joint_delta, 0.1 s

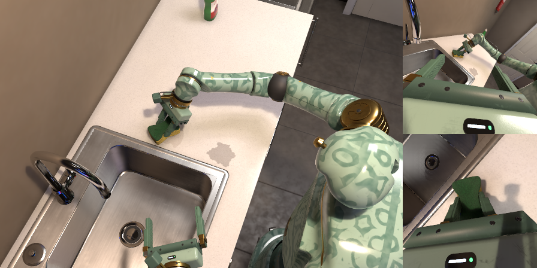R joints 63 31 -46 76 -138 88 -51, 630 -173 949, 31 43 -85, 81 -59 0, 41. L joints 37 64 -10 131 -88 55 -17, 432 171 1210, 43 -87 -23, -84 -48 26, 110. Torso joints 336. Camera 270 412 2131, 17 -45 -88, -93 -36 0

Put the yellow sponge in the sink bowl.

R545487477530493546524498 L499500500500501500499500
